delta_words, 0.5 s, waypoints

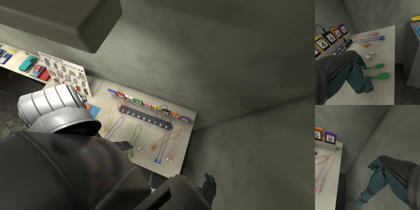R 231 713 -212, -1 100 -1, 80 1 60, 96, tips 15 -12 123, 21 106 124, 4 106 125, -13 107 122. L -240 949 -55, 9 98 -19, -96 3 -29, 14, tips 17 -27 107, 18 -68 108, 6 -43 75, -10 -40 66. Base. Camera 970, 0 95 31, 100 0 0

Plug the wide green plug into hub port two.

R right 0 L left 11 down 28 near 43 ccw 2t500501500i500500500m500500500r500500500 B500500500
